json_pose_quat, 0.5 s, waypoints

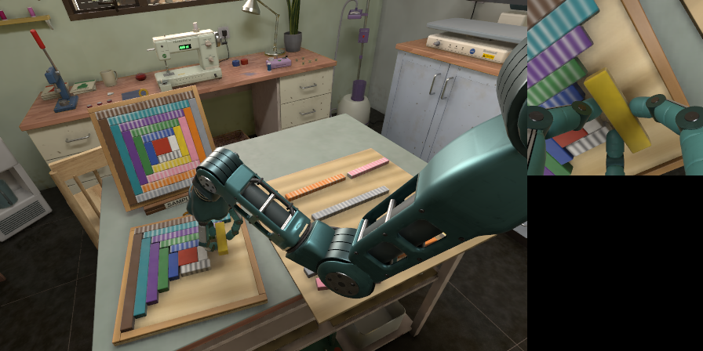R 510 148 66, 1 0 -100, -100 -4 -1, 30, tips 0 -23 152, 21 12 152, -20 11 151. Base. Camera 73 330 583, 64 -48 -60, -64 -76 -7
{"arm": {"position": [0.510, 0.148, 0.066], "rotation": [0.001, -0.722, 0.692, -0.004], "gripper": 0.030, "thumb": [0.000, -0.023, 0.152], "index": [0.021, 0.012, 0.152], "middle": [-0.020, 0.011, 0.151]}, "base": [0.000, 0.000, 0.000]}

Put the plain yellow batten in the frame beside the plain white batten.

{"arm": {"position": [0.508, 0.154, 0.065], "rotation": [0.001, -0.734, 0.679, -0.004], "gripper": 0.015, "thumb": [0.000, -0.020, 0.151], "index": [0.016, 0.008, 0.149], "middle": [-0.017, 0.010, 0.150]}}
